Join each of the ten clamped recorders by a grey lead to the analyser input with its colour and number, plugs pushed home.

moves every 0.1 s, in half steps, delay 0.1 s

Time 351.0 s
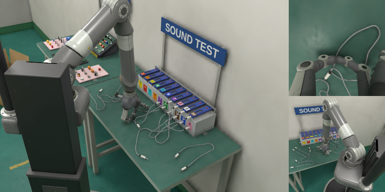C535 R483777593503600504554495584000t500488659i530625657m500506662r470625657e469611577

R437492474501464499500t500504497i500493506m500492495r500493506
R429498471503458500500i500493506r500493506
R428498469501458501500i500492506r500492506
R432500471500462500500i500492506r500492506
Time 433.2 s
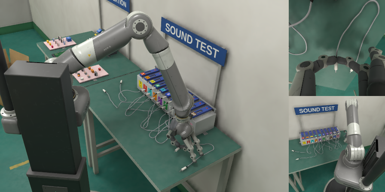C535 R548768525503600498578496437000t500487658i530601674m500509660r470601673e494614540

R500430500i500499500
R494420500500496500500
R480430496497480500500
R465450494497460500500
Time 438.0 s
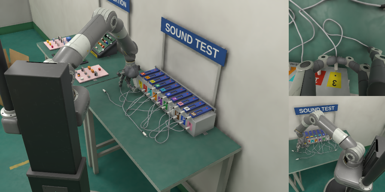C535 R485772661505600493445509583000t500487658i530600674m500508660r470600673e455635600

R500500500
hold
hold
hold
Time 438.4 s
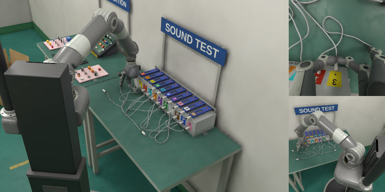C535 R485772661506600493445509583000t500487658i530600674m500508660r470600673e455635600

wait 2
R501494501
R506492503
R507494504
R506500503
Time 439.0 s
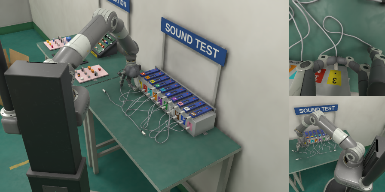C535 R486771662506600493445509583000t500487658i530600674m500508660r470600673e455634600

R506504503
R506504503
R507502504500498500500
R508500503500496500500
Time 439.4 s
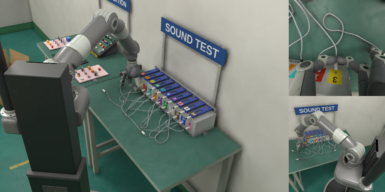C535 R487772662506600493444509583000t500487658i530600674m500508660r470600673e455636600

hold
R503498503
hold
hold
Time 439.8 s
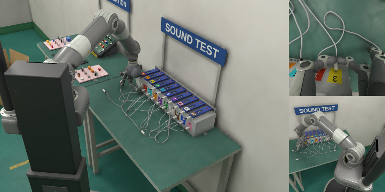C535 R488772663505600493443509582000t500487658i530600674m500508660r470600673e456636600

R504494502501498499500
R506490503502496496500
R504490504503494494500
R504492504504492496500t500503499m500493495
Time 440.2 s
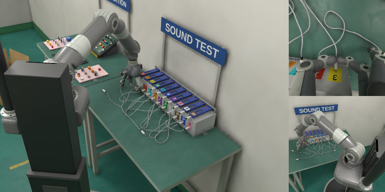C535 R488771663507600494442509581000t500487658i530600674m500509660r470600673e455634600

R504494504503492497500
R507494507503492497500
R510498507502494496500
R512498510t500504497m500495497
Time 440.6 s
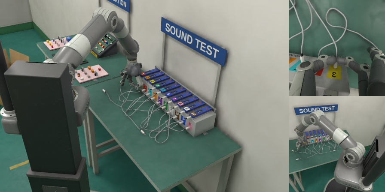C535 R489770664510599497437509578000t500487659i530600674m500508660r470600673e455633600

R515496513501498499500
R518494513
R515496510
R515496510
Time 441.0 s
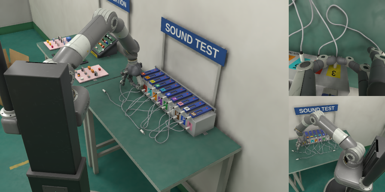C535 R490770664510599497437509577000t500487659i530600674m500508660r470600673e455635600

hold
hold
R507494504
R499494499
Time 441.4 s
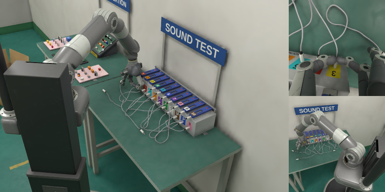C535 R490770664510599497437509577000t500487659i530600674m500509660r470600673e455634600

R496496498
hold
hold
Rt500502499m500497499
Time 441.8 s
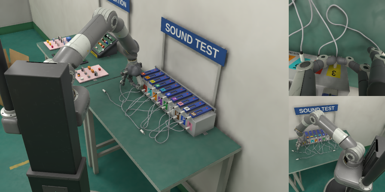C535 R490770664511599497437509577000t500486659i530600674m500508660r470600673e455633600

Rt500501500m500499500
Rt500498500m500502500
Rt500497500m500503500
Rt500495500m500505500
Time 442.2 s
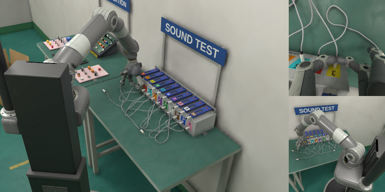C535 R489770664510599497437509577001t500485659i530600674m500510660r470600673e454633600

Rt500492499i500507496m500509500r500507496
Rt500495499i500515491r500514491
Ri500516490r500516490
Ri500515490r500514491
